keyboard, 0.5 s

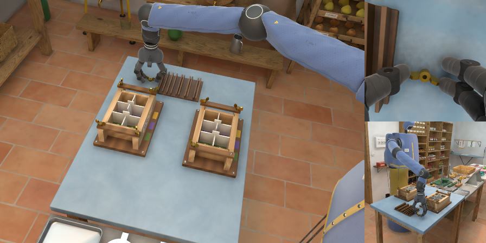R -53 1103 1229, 0 100 0, -100 0 7, 38, tips 0 -31 176, 15 30 178, -15 29 178. Base. Camera 1108, 7 75 66, 100 -9 0

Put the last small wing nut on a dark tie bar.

> d1 r5 s1 x21 thumb 0 11 -4 index 0 -8 -3 middle 0 -8 -2
